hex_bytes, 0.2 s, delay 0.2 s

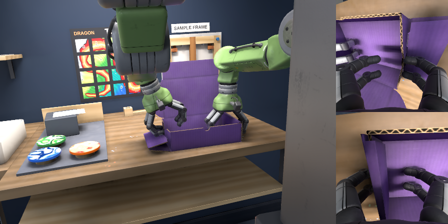R 182 320 833, -3 100 0, -98 -3 -19, 45, tips 18 -30 130, 18 31 130, -18 31 130, -18 -30 131. L -7 275 809, 33 92 20, -92 37 -14, 44, tips 18 29 131, 18 -30 131, -18 -31 131, -18 31 131. Base. Camera 320, -2 26 97, 100 6 0

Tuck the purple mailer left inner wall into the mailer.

8008008008008008009298008008008008138088007F37FB8008008008027CC6418208EE78D7858008B08B38007718C28007718C280088F8C2800800800
